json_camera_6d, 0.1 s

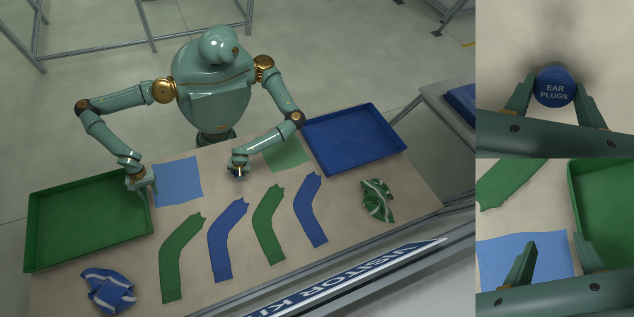R -399 162 968, 11 77 63, -94 28 -19, 50. L 2 77 1137, -4 45 89, -98 -18 4, 51. Base. Camera 1094, 4 -46 -89
{"right": {"position": [-0.399, 0.162, 0.968], "rotation": [0.321, 0.577, -0.751, -0.941, 0.283, -0.186], "gripper": 0.050}, "left": {"position": [0.002, 0.077, 1.137], "rotation": [-0.180, 0.875, -0.450, -0.983, -0.179, 0.045], "gripper": 0.051}, "base": [0.000, 0.000, 0.000]}

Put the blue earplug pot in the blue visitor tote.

{"right": {"position": [-0.399, 0.162, 0.968], "rotation": [0.321, 0.577, -0.751, -0.941, 0.282, -0.186], "gripper": 0.050}, "left": {"position": [0.026, 0.053, 1.119], "rotation": [-0.163, 0.878, -0.450, -0.986, -0.164, 0.037], "gripper": 0.049}, "base": [0.000, 0.000, 0.000]}
